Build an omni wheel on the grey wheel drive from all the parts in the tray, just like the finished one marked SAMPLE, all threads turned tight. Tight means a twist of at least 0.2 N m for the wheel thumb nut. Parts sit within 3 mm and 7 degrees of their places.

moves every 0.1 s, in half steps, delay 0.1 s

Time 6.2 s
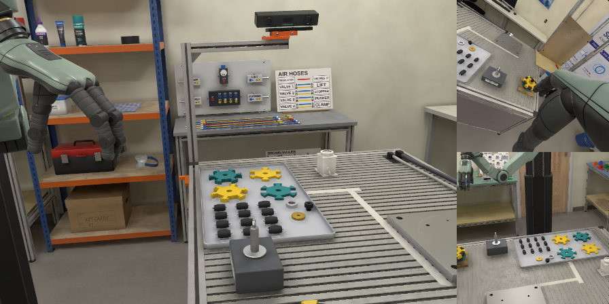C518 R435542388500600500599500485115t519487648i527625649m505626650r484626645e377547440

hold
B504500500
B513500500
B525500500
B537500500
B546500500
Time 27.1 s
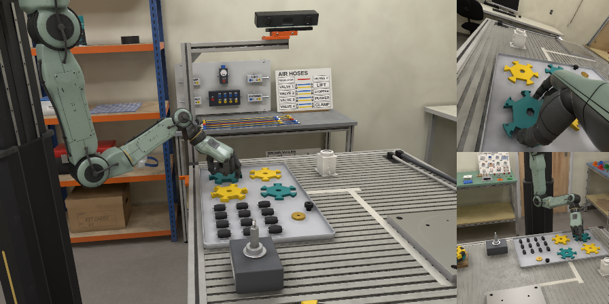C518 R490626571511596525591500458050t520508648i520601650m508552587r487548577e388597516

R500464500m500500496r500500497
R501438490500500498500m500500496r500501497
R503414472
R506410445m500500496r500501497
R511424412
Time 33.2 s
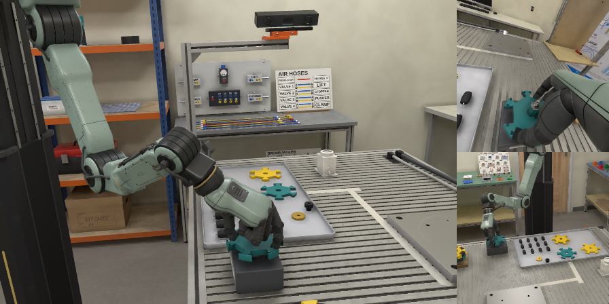C518 R507609426510596527593500462053t519506649i519603650m508554575r487551567e415585476

R500478500t501496500m500498508r500498507
R500466500t500499500m500498509r500497508
R500452500m500499508r500498508
R500440500m500500506
R500442500r500500503
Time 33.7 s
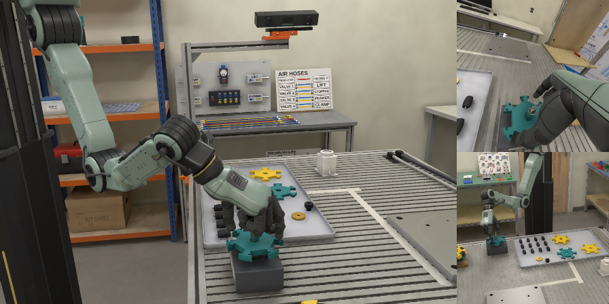C518 R507601426511596527592500462059t519503649i520609650m508552585r487548576e417584474

R500456500m500501502r500500502
R500476500
R500492500m500500501
hold
hold
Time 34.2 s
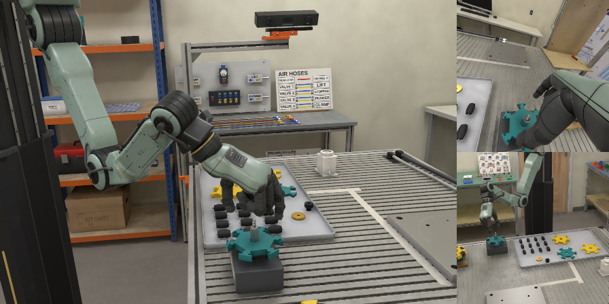C518 R506591426511596526593500462059t519503649i520609650m508553589r487548580e420581472

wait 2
R499488514498506500500t500503500i499496500
R500482534498514500500t500507500i499493500
R499500566496532502500t500510500i500490500
R498522595496548502500t500511500i500489500
R496532599496556504500t500511500i500489500
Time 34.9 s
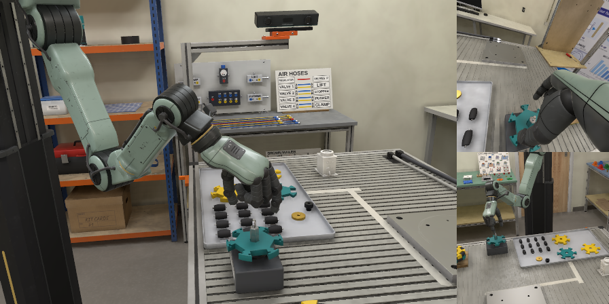C518 R507590433513596524587500450049t519509649i519602650m508552590r487548580e418585478

R497534589496556504500t500510500i500489500
R498538581496556504500t500509500i500489500
R498544575497558506500t500509500i501489500
R500552572497558506500t500510500i500495500
R501570564497556506500t500499500
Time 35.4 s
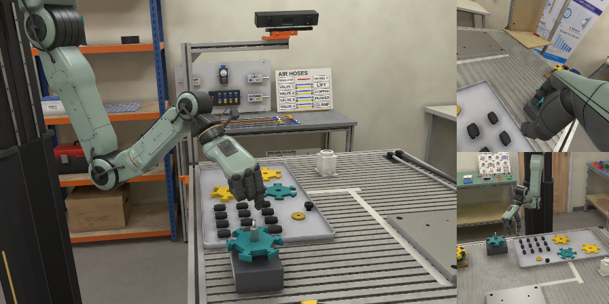C518 R506600457519597511548501412025t519524649i520585650m508552589r487548580e410593501

R501588550499552506500t501502499i501494499m500500499r500500499
R501578526500536504500t501500500i500498500m500501500r500501500
R501558508500518504500t500501500
R500530500500506502500t500504499i500497499m500500499r500500499
R500508500500502500500t500501500i500499500m500500501r500499500
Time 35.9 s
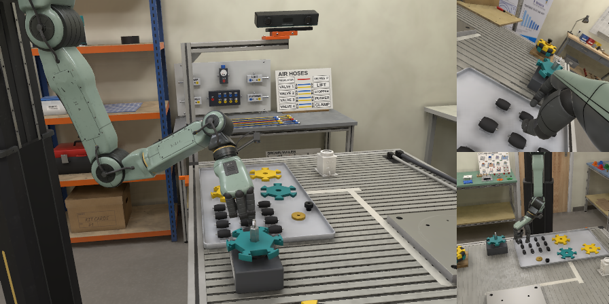C518 R506619468518598502510500400019t520528649i520581650m508553589r487549580e408594508

hold
Rt500503500i500497500m500500499r500500499
R500502500t500509498i501491498m500500496r500500497
R500510498t500502500i500501500m499500500r500500501
R498518498m500500502r500500502
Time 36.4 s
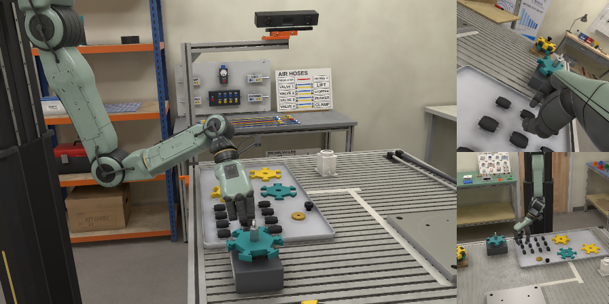C518 R506621468518598501509500400015t520531648i520578650m508552589r487548579e408594508

R498518500
R498516500m500500501
R500512500
R500508500
Rt500499500
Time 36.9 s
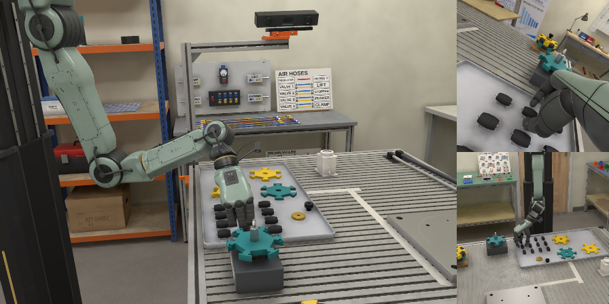C518 R506625468518598502509500400015t520532648i520580650m508552590r487548580e407594508

hold
hold
Rt500503500i500498500
Rt500504500i500496500
Rt500504500
Rt500504500i500496500
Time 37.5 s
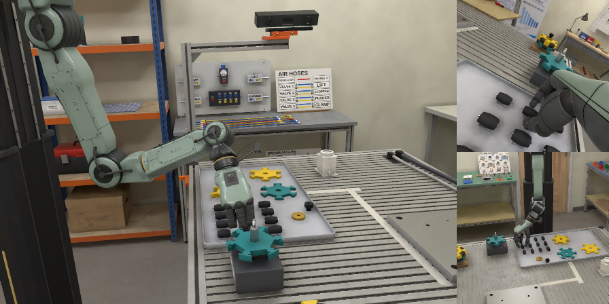C518 R506625468518598502509500400011t520535648i521578650m508552590r487548580e407594508

Ri501496500
Rt500503500i501496500
Rt500499500i500499500
Rt500504499i500496499m500500499r500500499
Rt501509497i501491497m500500496r500500496
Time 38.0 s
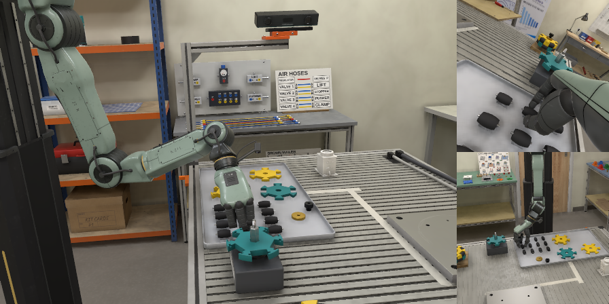C518 R506625468518598501509500400008t520536649i521575650m508552590r487548580e407594508

Rt501511497i501490497
R500498500m500500496r500500496
R500490500t501510497i502490497m500500496r500500497
R500478500m500500496r500500497
R500464500498498500500m500500496r500500497
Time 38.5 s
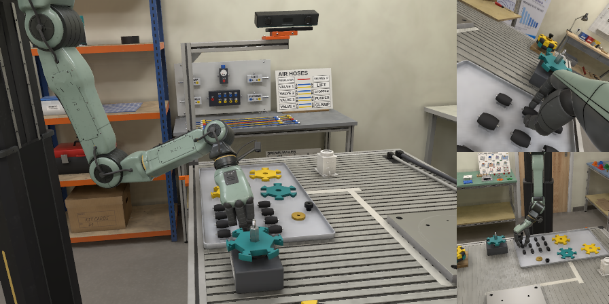C518 R505624468518598502509500400006t520538648i521573650m508553584r487548574e407594508

R500444496490498503500t501510498i501490497m500500496r500501497
R501422486477496507500
R500416466461492510500m500500497r500501497
R499430438449490511500m500500497r500501497
R499450418447492510500
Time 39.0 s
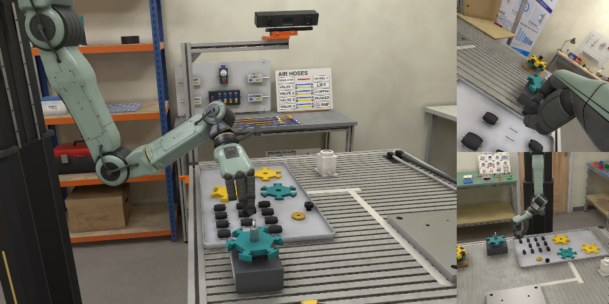C518 R505606461513597480514478403006t520538648i521573650m508553578r487549570e411593509

R496472410452494507500m500501498r500502498
R496494422462496504500
R497518454476498501500
R498528480488500499500
R499518494
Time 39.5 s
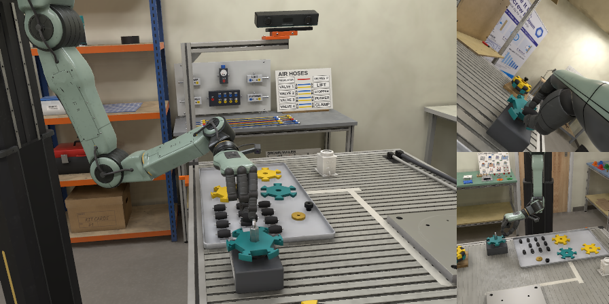C518 R504601442510586451520450416006t520538648i521573650m508554576r487552567e408594507

hold
hold
hold
hold
R500504500
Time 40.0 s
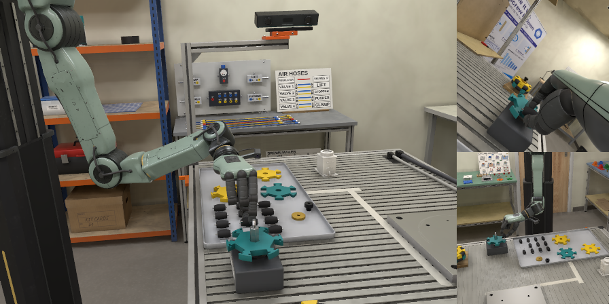C518 R504604441510585449519448417006t520538648i521573650m508554576r487552567e407594507

R500510498500502498500
R502510498
R504506500
R502506500501500494500
R496508500503500486500
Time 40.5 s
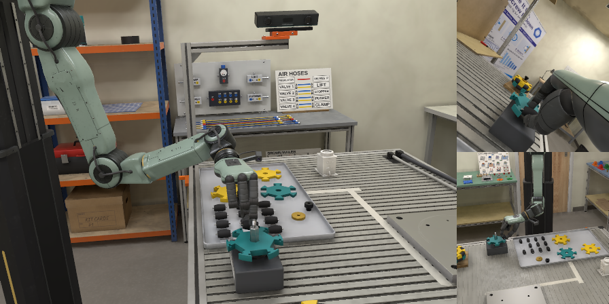C518 R505606441511585449518448417006t520538648i521573650m508554576r487552567e407594507

R492508501502500478500
R492508499503500476500
R496506498502500484500
hold
hold
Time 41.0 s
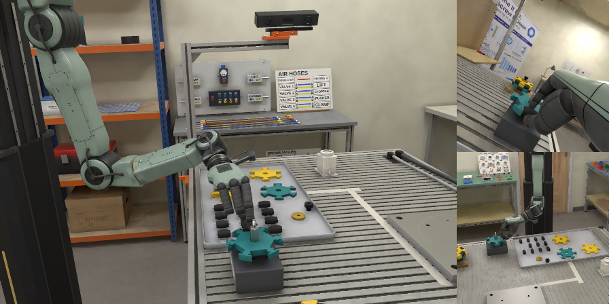C518 R504607441524583451509447416006t520538648i521573650m508554576r487552567e401596508

hold
hold
hold
R498500498t502511497
hold
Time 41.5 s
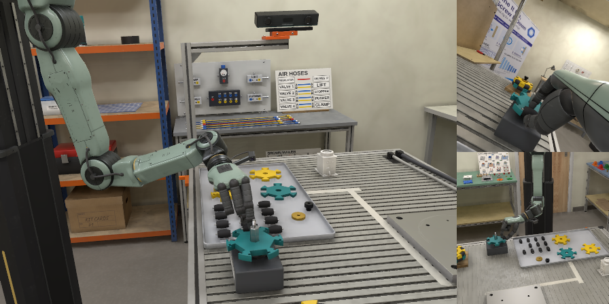C518 R504607441525583451509447416006t520538648i521573650m508554576r487552567e401596508

hold
hold
R500502500t501505499i501495499
R500504500t499500500i500499500
Rt500499500i500501500
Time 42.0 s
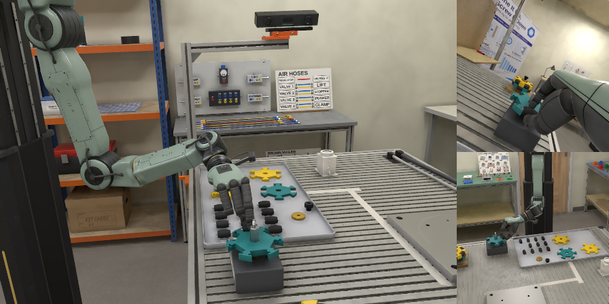C518 R504608440525583451509447416007t520538649i521574650m508554576r487552567e400596508

hold
Rt500499500i500501500
R500498500i500501500
R500494500t500496500i499505500
R498490502i499504500
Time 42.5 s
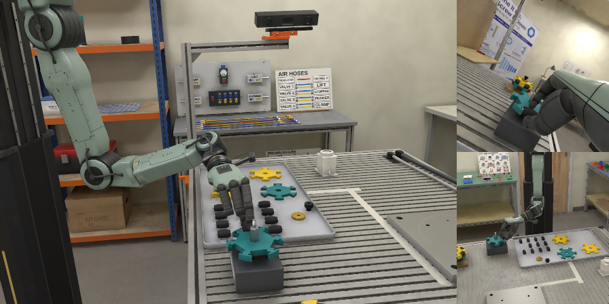C518 R504608440524583451509447416010t520536649i521575650m508554576r487552567e400596508

R497478506
R492470517504500502500i500501500m500499506r500498505
R476476541518502502500i500501500m500499505r500499506
R458492563533502505500i500501500m500499509r500499508
R449514574545502505500m500500505r500499507
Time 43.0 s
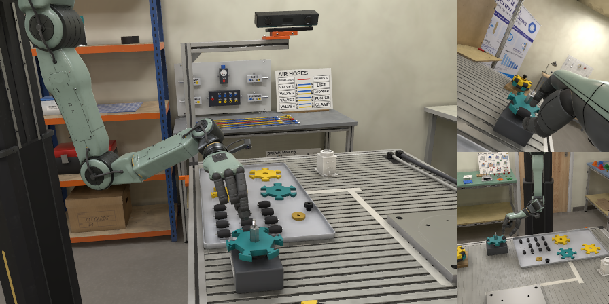C518 R500603447523588458509456411015t520532649i520580650m508553581r487550572e400596509

R450534576553502506500m500501505
R458554563551502509500m500500503r500499504
R468566544543502508500m500500503
R484560524529500505500m500500503
R495546509514500503500
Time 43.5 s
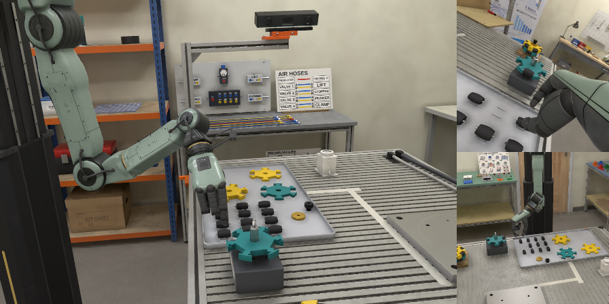C518 R489616465518598498509496400015t520532649i520580650m508552588r487549580e394597509

R498524500
hold
hold
R500510500
R500522500
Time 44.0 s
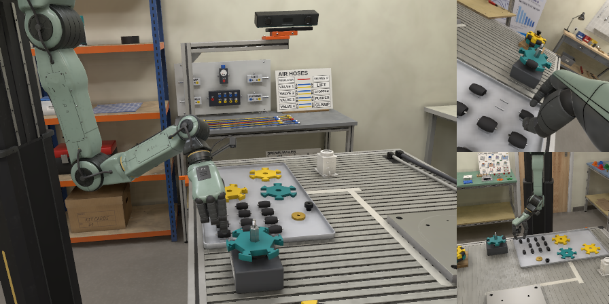C518 R488620466518598502509500400015t520532649i520580650m508553589r487549580e393597509

R500522500
R500516500
R500510500
R500506500
R500504500
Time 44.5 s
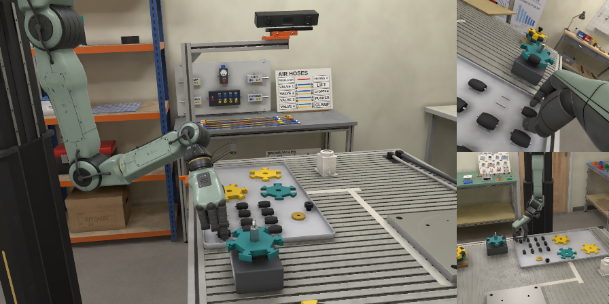C518 R488625466517598502509500400015t520532649i520580650m508553589r487549580e391597510

hold
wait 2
Rt500504500i500497500
Rt500505500i500495500
Rt500505500
Rt500504500i501495500
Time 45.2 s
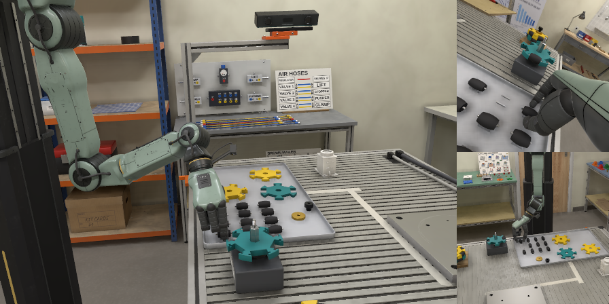C518 R488625466517598502509500400010t520536649i521577650m508553589r487549580e391597510

Rt500504500i501495500
Rt500500499i500499500
Rt500504498i500495498m500500499r500500499
Rt501509497i501491497m500500496r500500496
Rt501512497i502489497
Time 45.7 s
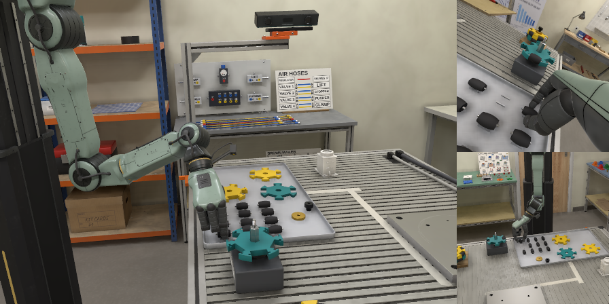C518 R488625466517598502509500400007t520537648i521574650m508553589r487549579e391597510

Rm500500496r500500496
R500496500m500500496r500500497
R500490500m500500496r500500497
R500478500500498500500m500500496r500500497
R500464500498496500500m500500496r500501497
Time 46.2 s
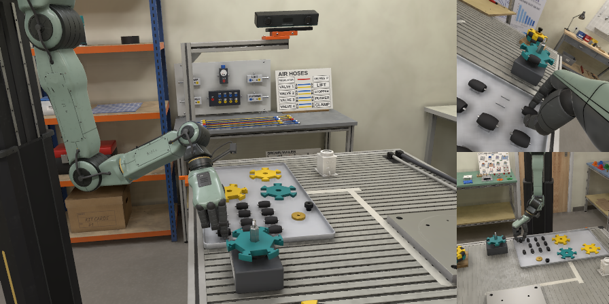C518 R488624466517598502509500400006t520538648i521574650m508553582r487549573e391597510

R502448496492484503500
R504430485482464504500m500500497r500501497
R505428471476452503500
R504442459472444499500m500501497r500501497
R505458451471442495500
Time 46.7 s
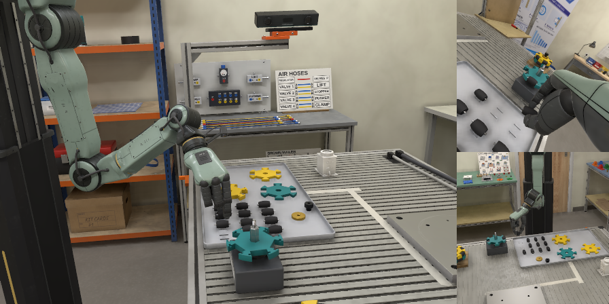C518 R489608461516598492538486409006t520538648i521574650m508553577r487550569e392597509

R504474447473446493500
R502482447475452491500
R503486451479456488500
R503490453482460486500
R501494454484464486500
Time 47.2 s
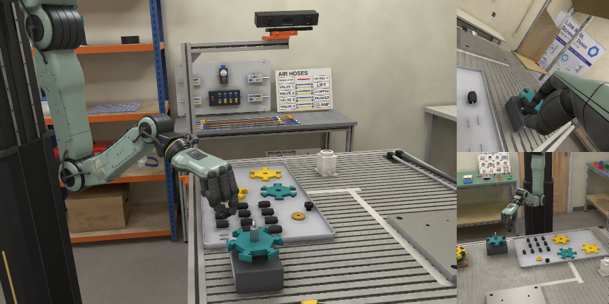C518 R491601447530593481574465442007t520538648i521574650m508554575r487551568e384597510

R501496452487466487500
R503500449489470487500
R503502449489472487500
R502516462491478489500
R501526476495486492500
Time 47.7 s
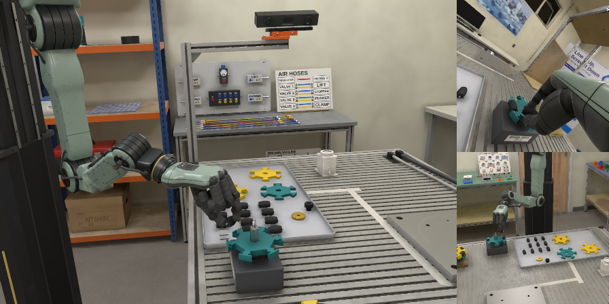C518 R493600433546587481582450471007t520538648i521574650m508554575r487551567e385597507

R499520492
hold
hold
Rt502510498r500501500
hold
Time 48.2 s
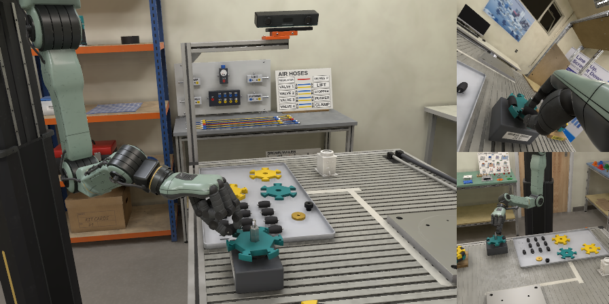C518 R493603432549585482582448475007t520538648i521574650m508554575r487551567e386597507

hold
R500502500
R502502502
hold
R500500500
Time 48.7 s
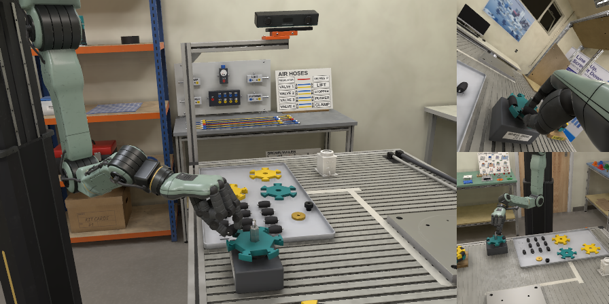C518 R493604432549585482582448475007t520538649i521574650m508554575r487552567e386597507

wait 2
R500504500502500498500
R500508500
R500510502502500500500
R502508504502500500500
R502506500508500497500
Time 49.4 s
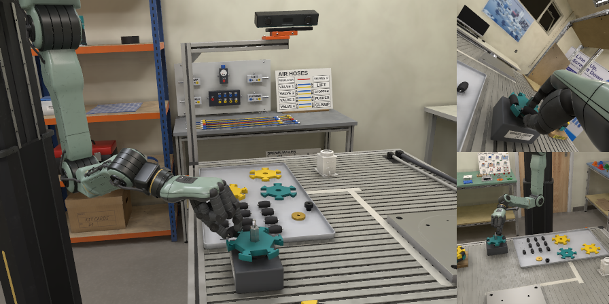C518 R493605432550585483581447475007t520538649i521574650m508554575r487552567e385597507

R500508496513500495500
R497510494519500492500
R495510492523500490500
hold
R500500498504500498500
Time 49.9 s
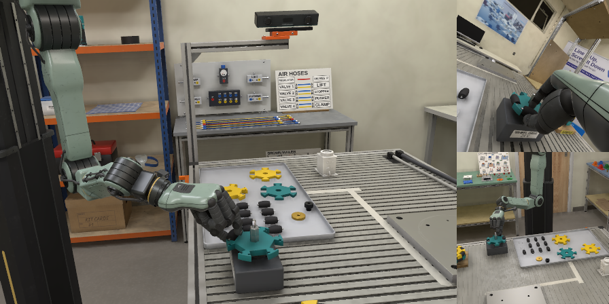C518 R493608431555583496578447467007t520538649i521574650m508554575r487552567e386597506

hold
hold
R500502500t502508498i501493498
R500504500t500503499i500498499
Rt500499500i500501500
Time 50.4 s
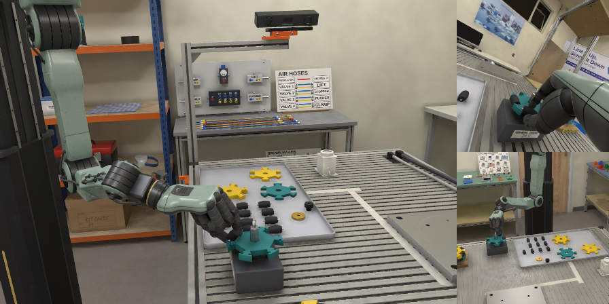C518 R493608431556583497578447466007t520538649i521574650m508554575r487552567e386597505

hold
Rt500499500i500501500
R500498500t500499500i500501500
R500496500t500497500i500503500
R498490502t500494500i499505500m500498503r500499503
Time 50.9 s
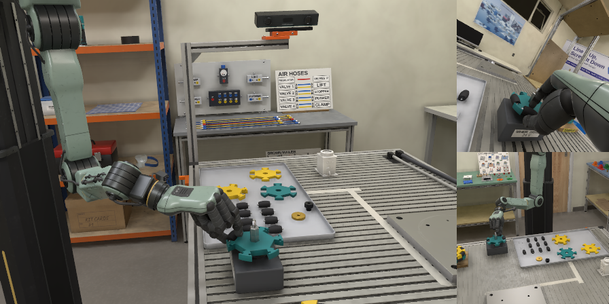C518 R493608431556583497578447466010t520536649i521576650m508554575r487552567e386597505

R499476508500504502500t500496500m500498508r500499506
R502464516502508504500m500499510r500499506
R515474529505514508500m499500509r500499507
R528492539505522512500r500499506
R535500543505524512500r500498505
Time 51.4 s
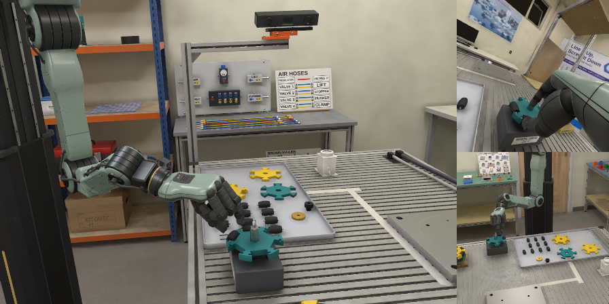C518 R493602434554584496577449462016t520531649i520581650m508552584r487550573e386597507

R535500543505524512500m500500502
R532500541507528511500
R532504539509530511500
R532506537511530511500m500501501
R534506535511532513500
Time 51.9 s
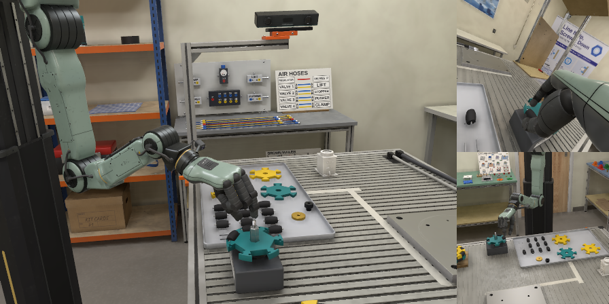C518 R503603446541591489569462438016t520531649i520581650m508552589r487548579e388597508

R536508536513534513500
R543514546518542514500
R550516553522550516500
R554526559526554513500
R557546562527556511500
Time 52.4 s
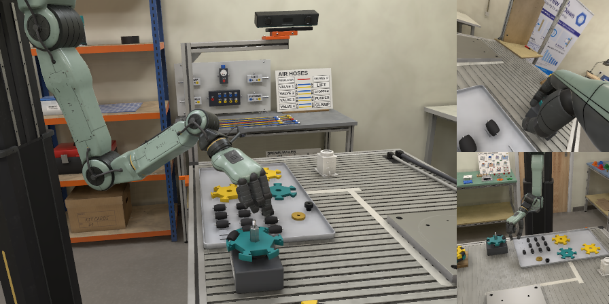C518 R513606458525596491543481412017t520531649i520581650m508553589r487548579e406594506

R548554551525546509500
R525552528517528506500
R507542507508514501500
R498520500
hold
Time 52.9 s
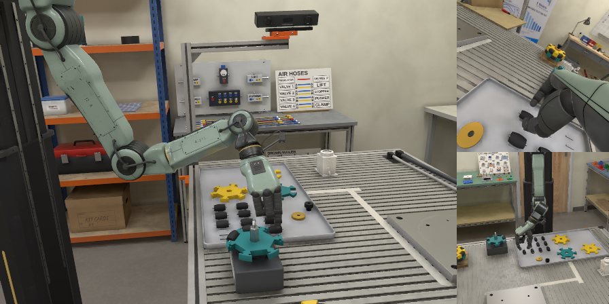C518 R523620469517598501509500400017t520531649i520581650m508553589r487548579e423588507

hold
hold
R502512500
R500522498
R500520498
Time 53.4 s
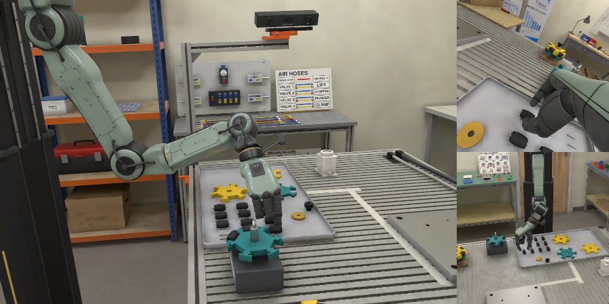C518 R523621469518598502509500400017t520531649i520581650m508553589r487548579e423589507

R500516500
R500512500
R500508500
hold
hold
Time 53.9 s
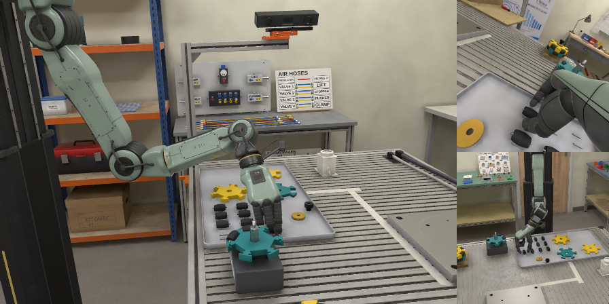C518 R523625469518598502509500400017t520531649i520581650m508553589r487548579e422589507

hold
Rt499504500i500496500
Rt499505500i500495500
Rt499505500i500495500
Rt500505500i501494500
Rt500505500i500494500
